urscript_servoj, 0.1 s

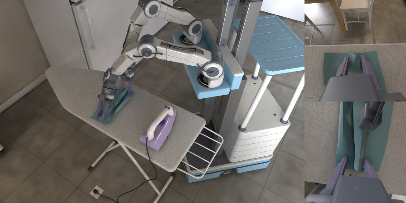R joints -17 48 107 27 15 -58, 715 -21 896, 14 17 -98, 76 -65 -1, 40. L joints -18 68 73 -67 43 121, 884 150 896, 43 53 -74, 77 -64 -2, 29. Torso joints 793. Camera 731 1100 2035, -10 -66 -75, -98 19 -3
servoj([-0.2982, 0.8464, 1.8739, 0.4713, 0.2678, -1.0067]) # right
rq_move(128) # right
servoj([-0.3157, 1.1931, 1.2798, -1.1711, 0.7580, 2.1114]) # left
rq_move(162) # left
set_torso([0.793])

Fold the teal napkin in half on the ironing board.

servoj([-0.2924, 0.8513, 1.8657, 0.4649, 0.2720, -1.0055]) # right
rq_move(100) # right
servoj([-0.3130, 1.2021, 1.2518, -1.1469, 0.7563, 2.0715]) # left
rq_move(143) # left
